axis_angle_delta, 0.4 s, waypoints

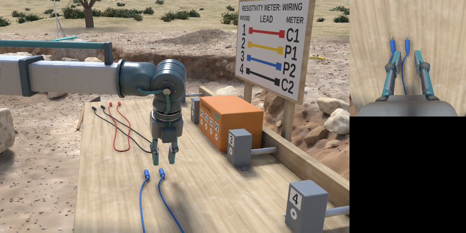R 811 -201 62, 1 34 -94, 100 -3 0, 28. Base. Camera 654 -941 411, 23 92 -30, 97 -24 0

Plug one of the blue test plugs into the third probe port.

position: -0.1 1.7 -4.3; rotation: 0.01 -0.02 -1.00 1.5
base: 0.0 0.0 0.0
